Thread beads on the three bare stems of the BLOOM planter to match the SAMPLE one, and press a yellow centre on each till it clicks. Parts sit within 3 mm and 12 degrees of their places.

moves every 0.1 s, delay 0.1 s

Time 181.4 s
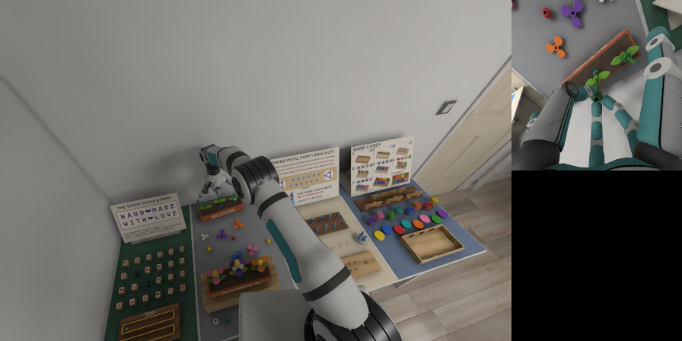C546 R454710413500600500467500594015t500484646i601467638m510513647r491513646l398467638e502599336

R501523499
R501521499
R501516499
R501511499
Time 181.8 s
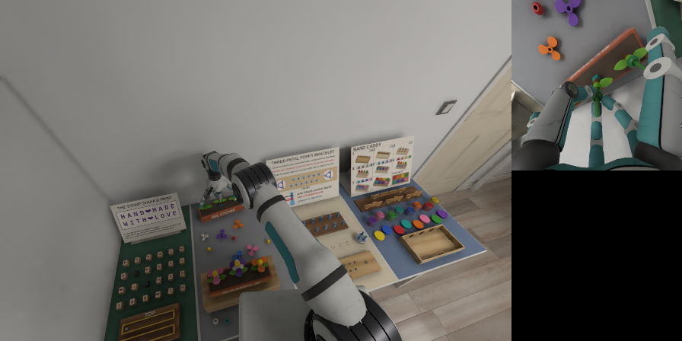C546 R454720413500600500467500594015t500485646i601467638m510513646r491512646l398467638e501607337

R501509498t500503499r502498499
Rl501501500
R501500499i499500500m498498498
Ri499501501l501501501
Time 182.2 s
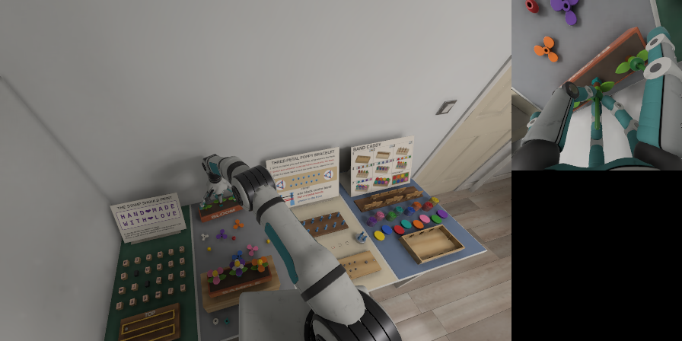C546 R454723413500600500467500594014t500485646i600467639m510513646r491512646l399468639e501609337

hold
Rt500502499m499498499r501498499
R501500499t500501500m500499500r500499500l501500500
Rt500499500i500499500m500501500r500501500
Rm500501500l500500499
R501499499t500499500m501501500r499501500
Rt500499500m501501500r499501500
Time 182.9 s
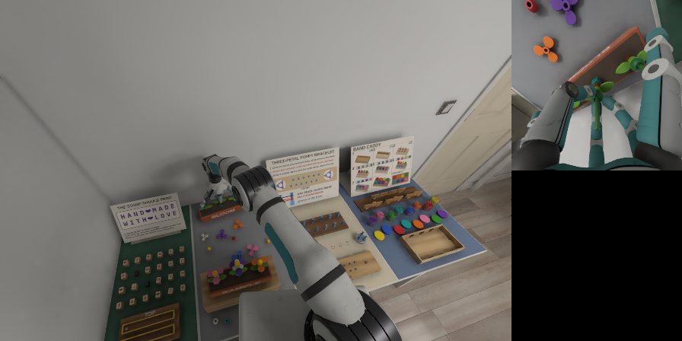C546 R454723413500600500467500594016t500484646i601467639m510513646r491513646l400468639e501609337

Rt500497500m502503500r498503500
Rt500494500i504499497m503505500r497505500l495498497
Ri508498494m502504500l492497494
Ri509498493r498503500l491497493
R501496499i508498493
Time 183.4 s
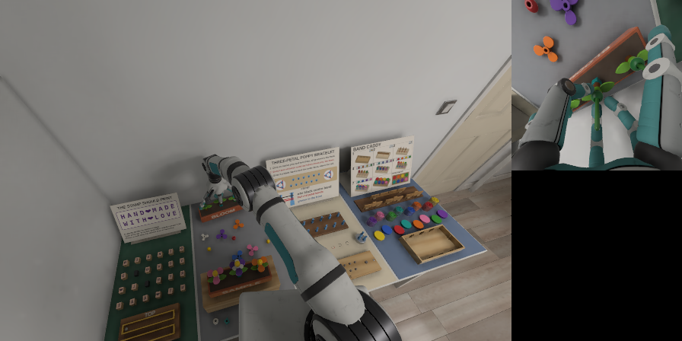C546 R454723413500600500467500594027t500478647i606465635m513518646r488517646l395466635e501609337

R501486499l496499497
R501474498i503499497
R502460498i502499498l498499499
R502452494499502500500l498499498
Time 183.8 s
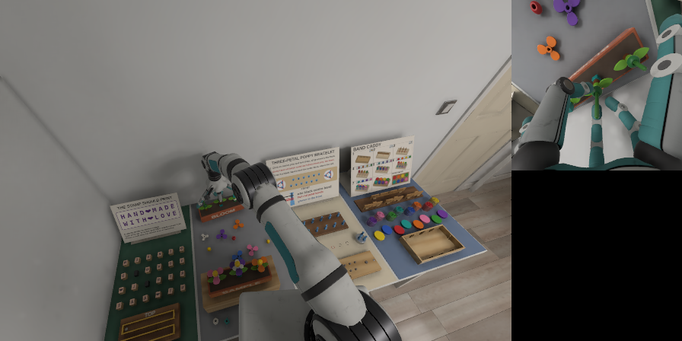C546 R454716412500600500467500594028t500477647i612464630m513518646r487518646l389464631e502600336

R504454481499508500500
R506461466500514500500
R507465458500516500500l497499497
R507467456499516500500l496499496
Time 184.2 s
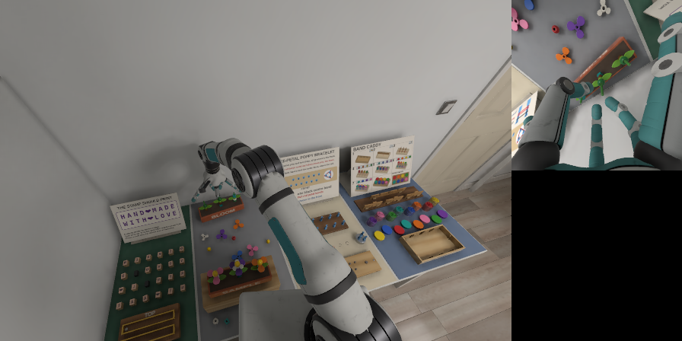C547 R455699405500600500478499597029t500477647i612463629m513518646r487518646l391464632e503584330

R507469456499517500500
R507470456499517500500
R508471455499516500500
R508471454499516499500
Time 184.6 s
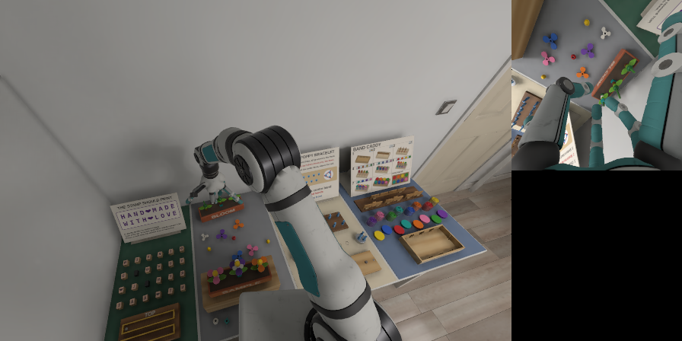C546 R458684383499600500506500600029t500477647i612463629m513518646r487518646l390464632e509559314

R508470455499517499500
R506472457499516500500
R506477464499513500500
R505483473499509500500
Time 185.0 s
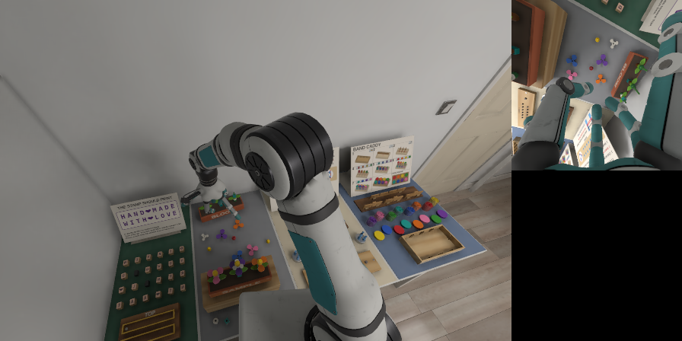C546 R461672365500600500530500595029t500477647i612463629m513518646r487518646l390464632e515547301

R503491486500505500500
hold
hold
hold
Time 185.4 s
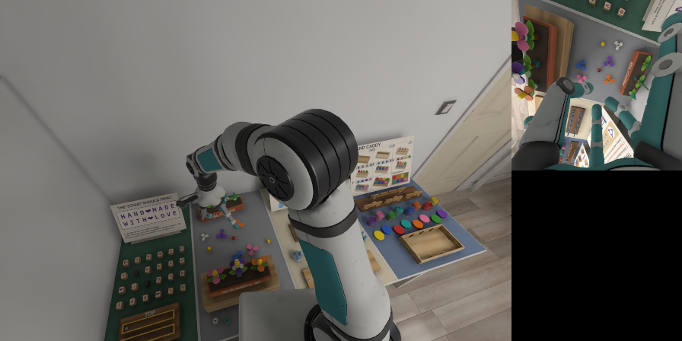C546 R462669360500600500536500593029t500477647i612463629m513518646r487518646l390464632e516545298

hold
B494499500
B483497500
R501497496500500500500 B472494500
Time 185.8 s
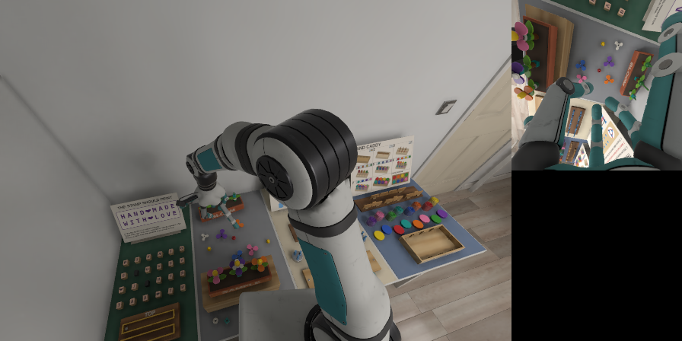C547 R462669359500600500536500593029t500477647i612463629m513518646r487518646l390464632e517545295

B462492500
R502498498 B453490500
B445489501
B440488501
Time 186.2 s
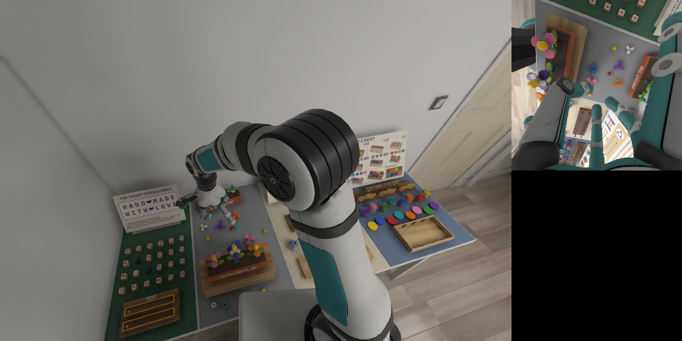C546 R462668359500600500536500593029t500477647i612463629m513518646r487518646l390464632e518545293

B438487500
B438487500
B439488501
B443489501
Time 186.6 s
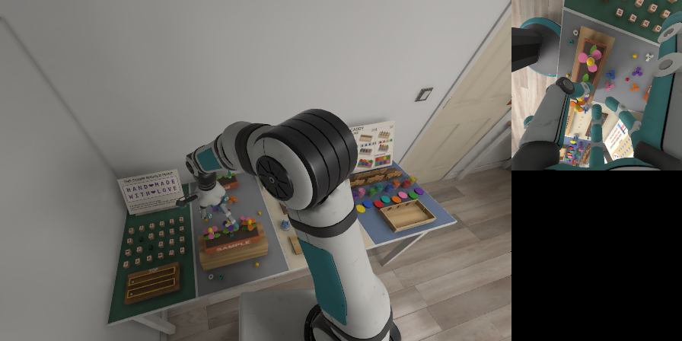C546 R462668360500600500536500593029t500477647i612463629m513518646r487518646l390464632e517545295

B449490500
B457491500
B466493500
B477495500
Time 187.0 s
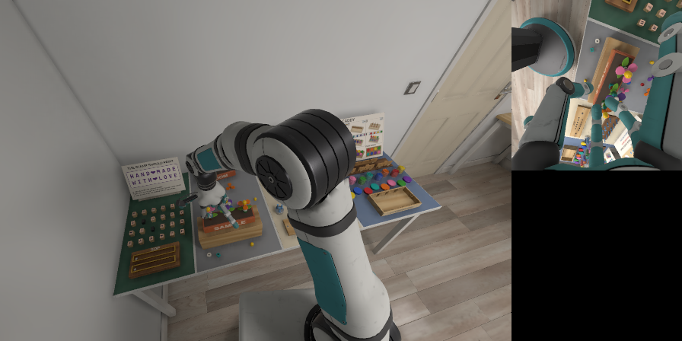C546 R462668360500600500536500593029t500477647i612463629m513518646r487518646l390464632e516545297

B488497500
hold
hold
hold
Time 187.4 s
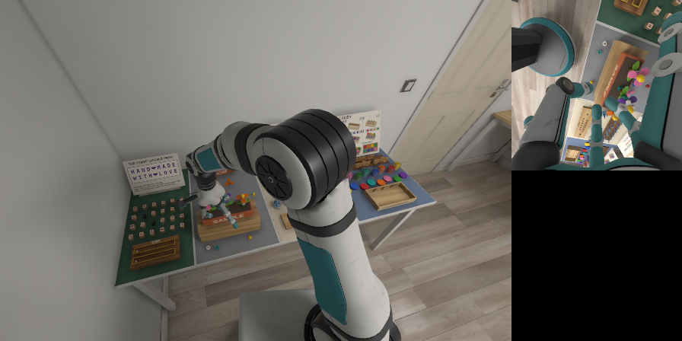C546 R462668360500600500536500593029t500477647i612463629m513518646r487518646l390464632e516545298

hold
hold
R502510493500503498500
R502523489500507496500
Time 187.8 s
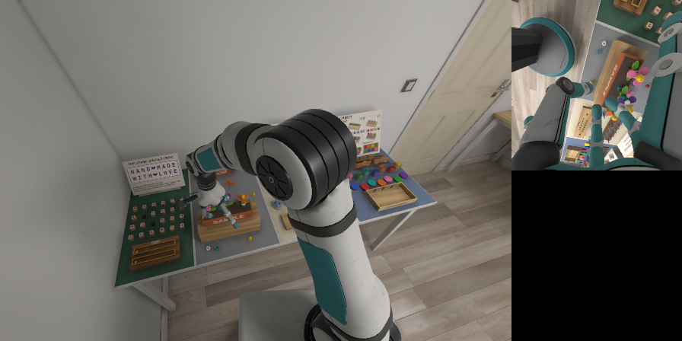C546 R462669360500600500536500593029t500477647i612463629m513518646r487518646l390464632e516545298

R502536485500511495500
R503544482499514494500
R504548481498515493500
R503549483498516493500
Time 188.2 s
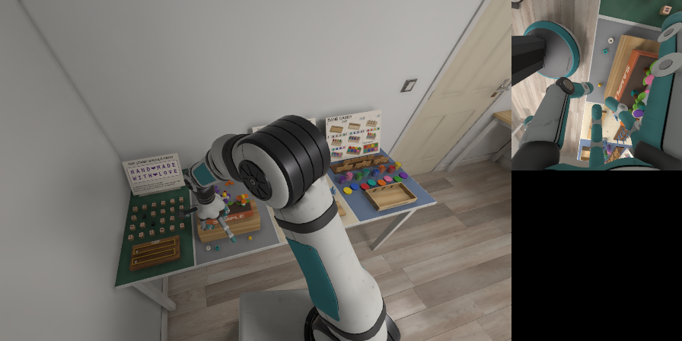C546 R463686353509600497553497585029t500477647i612463629m513518646r487518646l390464632e507553304

R502550485498516493500
R503550486498515493500
R503551487497515494500
R502551490497515495500
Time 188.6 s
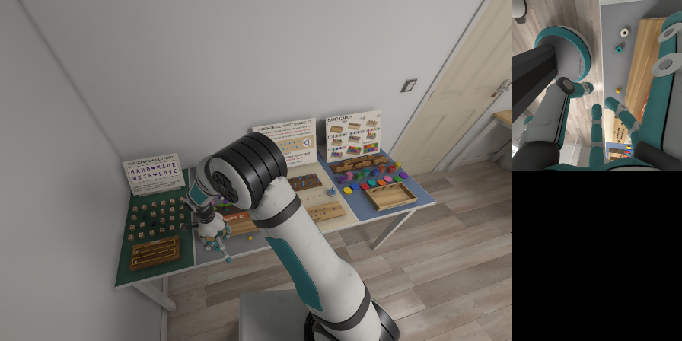C546 R464706347518598491569494572029t500477647i612463629m513518646r487518646l390464632e498563310

R502551493496515495500
R502549494496514495500
R502541496497512496500
R501529498498509497500
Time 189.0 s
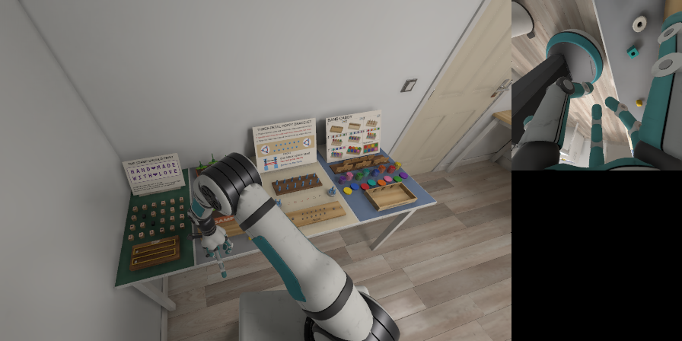C546 R465732343524595479584490553029t500477647i612463629m513518646r487518646l390464632e488587320

R501515499499505499500
hold
hold
hold
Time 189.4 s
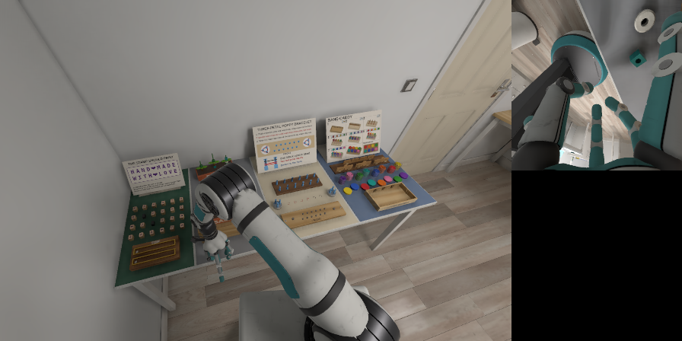C546 R465738343524594476587489547029t500477647i612463629m513518646r487518646l390464632e487591321

hold
R499505501
R499510501
R500511500
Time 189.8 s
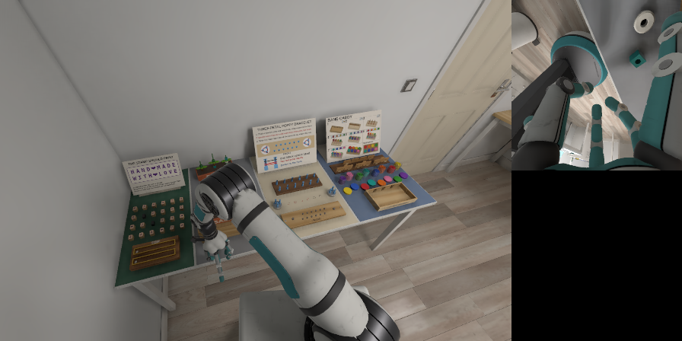C546 R464739343524594476587489547029t500477647i612463629m513518646r487518646l390464632e487593322

R500509500
R500506499
R501503499
R501501495
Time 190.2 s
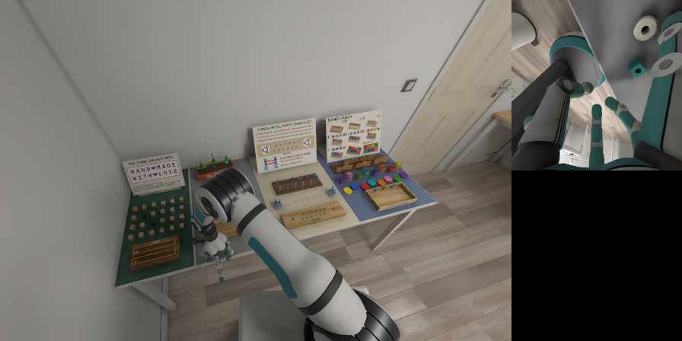C546 R464743343524594476587489547029t500477647i612463629m513518646r487518646l390464632e486596322

R501499491
R501499489
R501499489
R501499490
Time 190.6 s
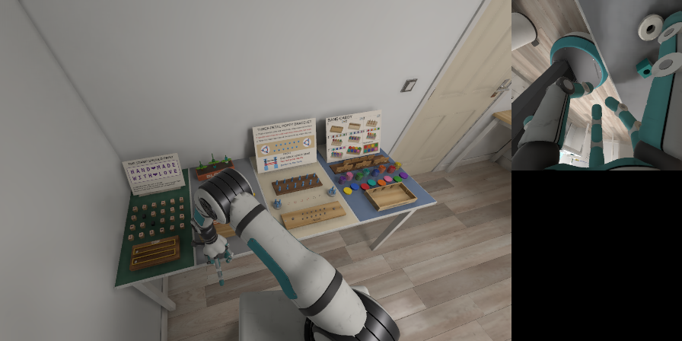C546 R464744340524594477587489547029t500477647i612463629m513518646r487518646l390464632e485595321

R501499490
R501499490
R500498490
R501498494
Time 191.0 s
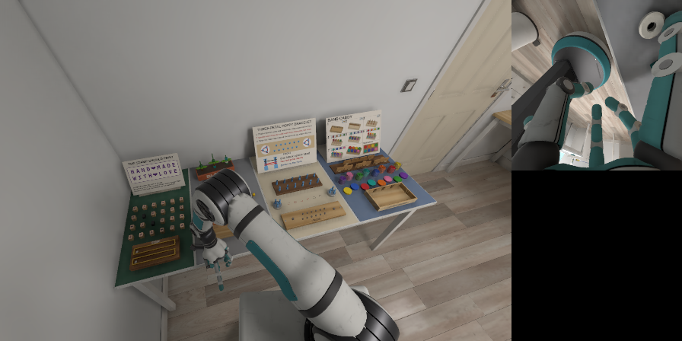C546 R464744336524594477587489547029t500477647i612463629m513518646r487518646l390464632e484594319

R501496499
R501487502
R501480502
R501485500
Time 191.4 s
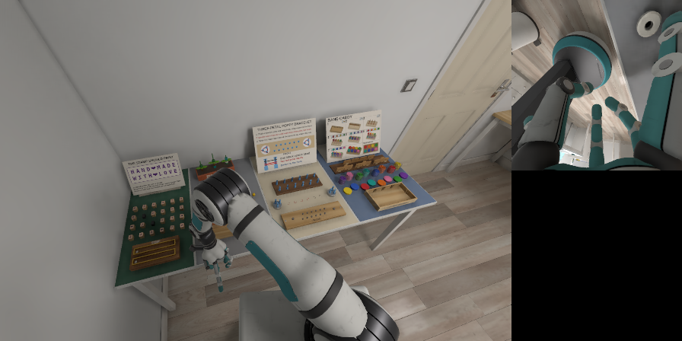C546 R464740336524594477587489547029t500477647i612463629m513518646r487518646l390464632e485589318

hold
hold
R501499500
hold
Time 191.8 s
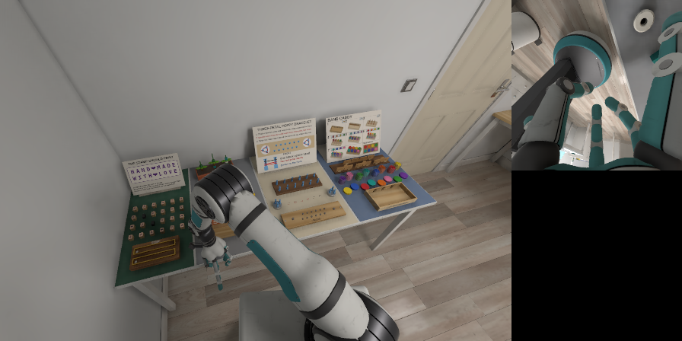C546 R464738336524594477587489547029t500477647i612463629m513518646r487518646l390464632e485589318

hold
hold
R497497501502498503500
R493496504505497506500
R490495506509497509500
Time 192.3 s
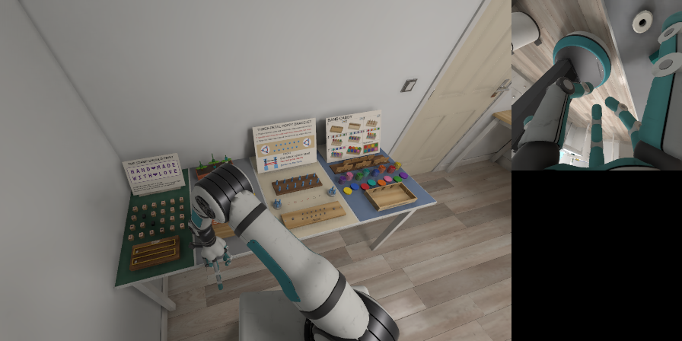C546 R463737336522595479587491549029t500477647i612463629m513518646r487518646l390464632e486587317

R488495508511496512500
R487495509512495514500
R484496511511495513500
R474499518507497508500
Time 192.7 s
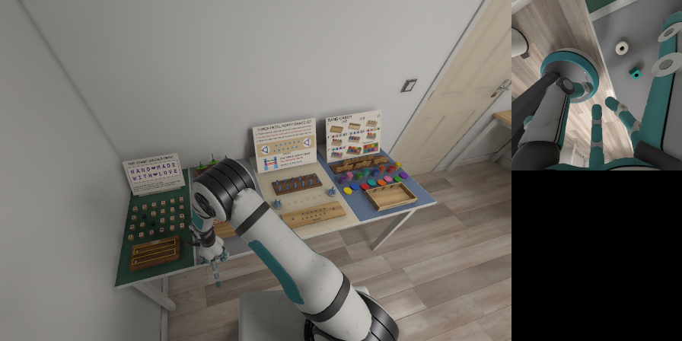C546 R457736341505600496584498553029t500477647i612463629m513518646r487518646l390464632e487581315

R465505524
R473515519
R487520509
R497513502
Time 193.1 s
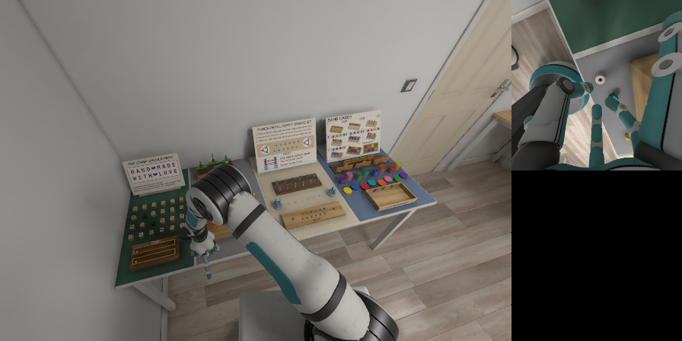C546 R445739349501600500584500555029t500477647i612463629m513518646r487518646l390464632e484588316

hold
hold
hold
hold
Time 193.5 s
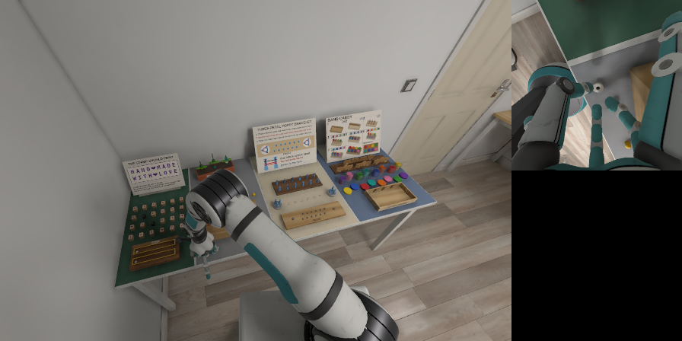C546 R444742350500600500584500555029t500477647i612463629m513518646r487518646l390464632e483591317

hold
R499502500
R498506501
R499510500
R501512500
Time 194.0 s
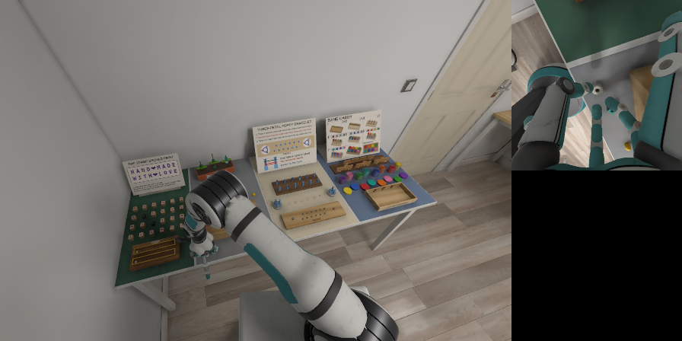C546 R443745350500600500584500555029t500477647i612463629m513518646r487518646l390464632e482594317

R501511499
R501508499
hold
hold
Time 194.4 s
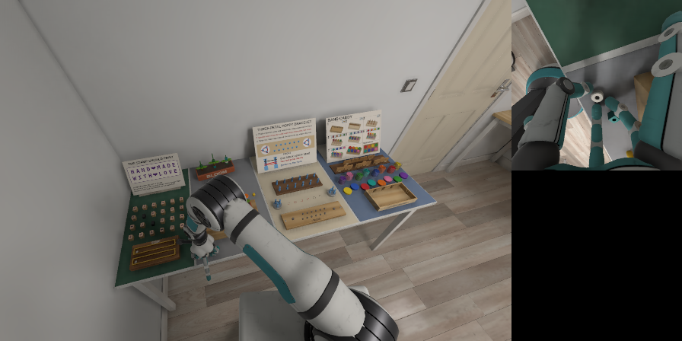C546 R443749350501600500584500555028t500478646i612463629m513518646r487518646l390464632e482597318

R501500500
Rt500499500
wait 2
Rt500503501m499498501r502498501l497499497
Rt500506501m497495501r504495501
Rt500507500r503496500
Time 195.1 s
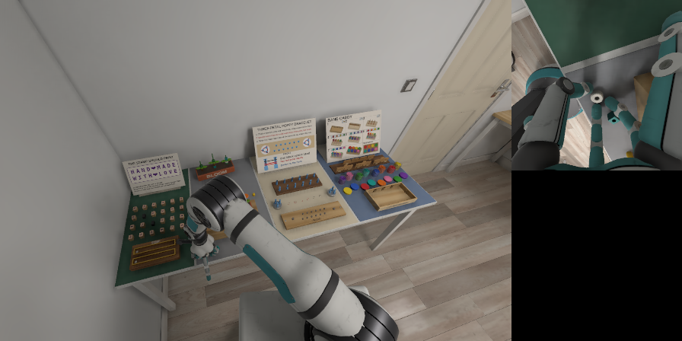C546 R443749351500600500584500555026t500479647i612463629m512517647r487517647l390464632e482597318

Rt500506499m497495499r504494499
Rt500502499m499498499r502497499
Rt500504498i497501502m497497498r504495497l499499499
Ri495502505l501500501
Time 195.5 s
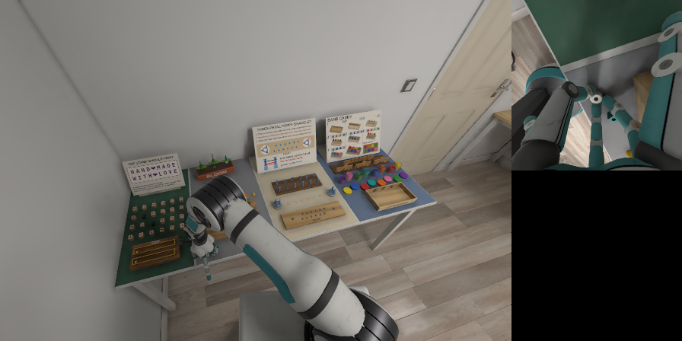C546 R443749351501600500584499555018t500484646i612464630m510513646r488515647l390464632e481598318

Ri494502505l503501502
R500493499500500501500i494502505l504501503
R500482499i494502505m498497498l503501503
R501468500500499501500i494502504l506502504
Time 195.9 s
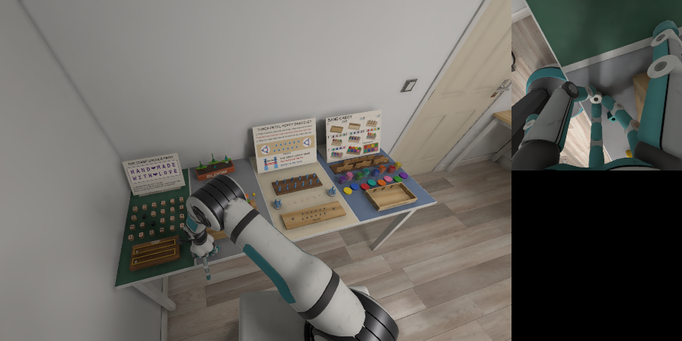C546 R443746351500600500584500555016t500485646i605466636m510513646r489514647l394465635e483595317

R502456500500498500500i494502504
R501448502500498500500
R500447504500498500500t500504498i497501502m498498499r503497499l504502503
R500447506500498500500
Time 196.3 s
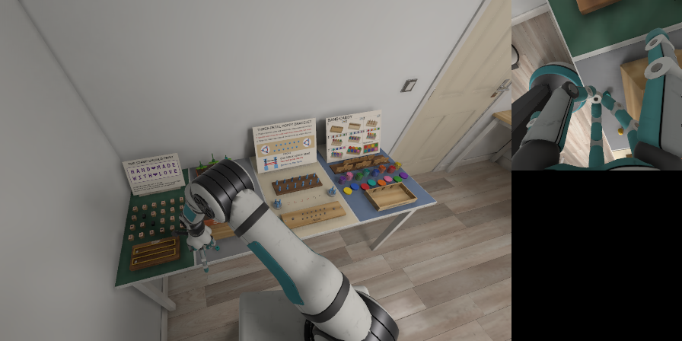C546 R443725352499600500582500557016t500485646i599468640m510512646r489514647l400467639e488578314

R500447507500498500500
R500448507500498499500
R500448508500497499500
R500448509
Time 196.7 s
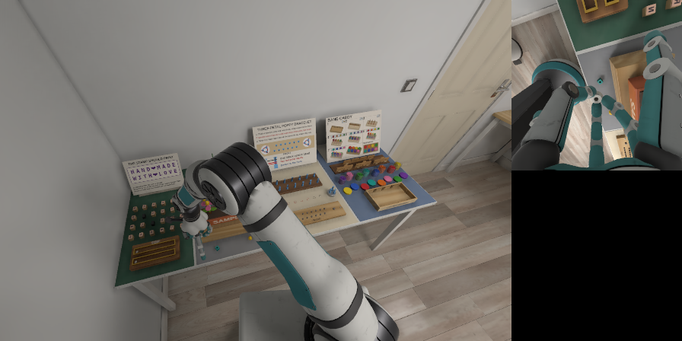C546 R442702356500600501580500561016t500485646i598468640m510513646r489514647l402469641e496565309

R500448510499498500500
R500448511499497500500
R499448512
R500454510500498499500
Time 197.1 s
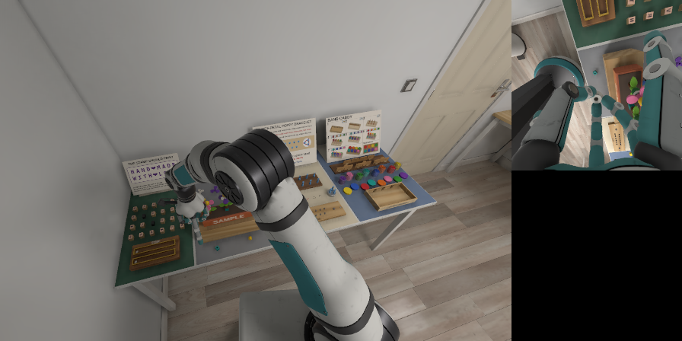C546 R442679361499600500578501563016t500485646i598468640m510513646r489514647l402469641e503556304

R500465508
R500478505500499500500
R501490502
hold
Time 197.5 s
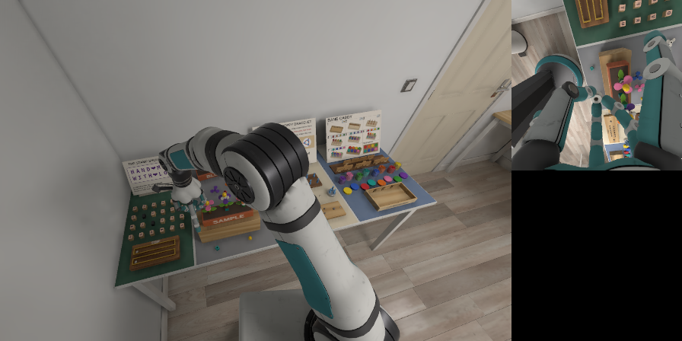C546 R441669363500600500576500564016t500485646i598468640m510513646r489514647l402469641e505553303

hold
Rr502496498
B504501500
B511502500
B519504500
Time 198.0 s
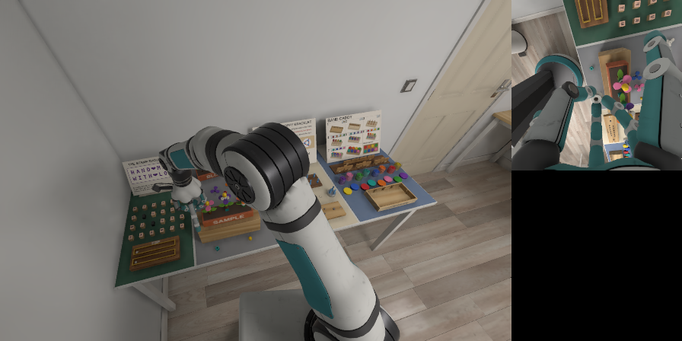C546 R441668364500600500576500565016t500485646i598468640m510512646r489514647l402469641e505553304

B526505500
R500500501 B532506500
B538508500
B543509499
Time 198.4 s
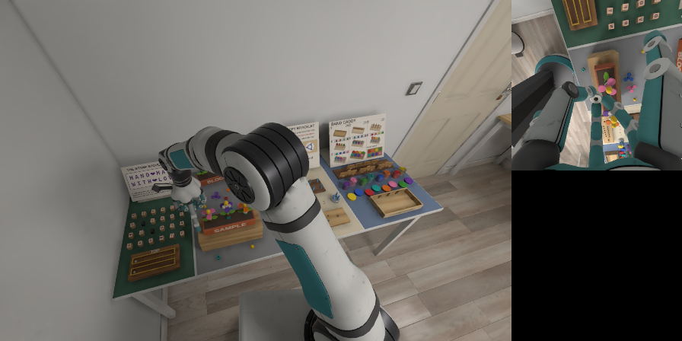C546 R441669364500600500576500565016t500485646i598468640m510512646r489514647l402469641e506553301

B546509499
B549509500
B550510500
B551510500
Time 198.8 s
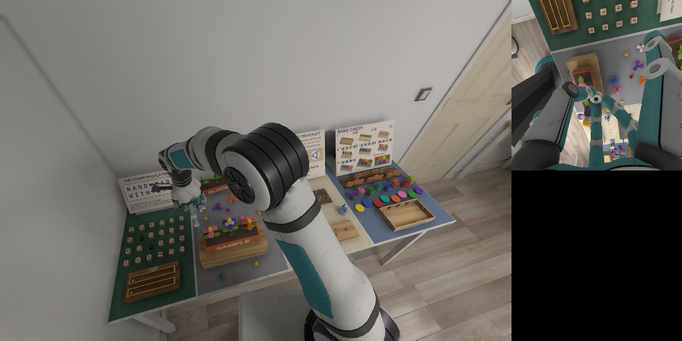C546 R441669363500600500576500565016t500485646i598468640m510512646r489514647l402469641e505553303

R501499499 B550510499
B548510499
B544509500
B540508500
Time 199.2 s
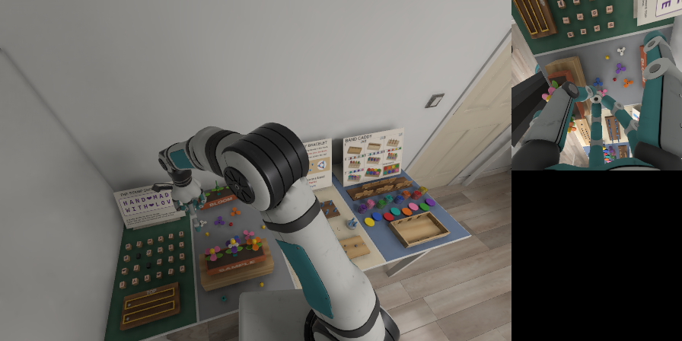C547 R442669363500600500576500564016t500485646i598468640m510512646r489514647l402469641e506553302

B535507500
B528506500
B521504500
B515503500
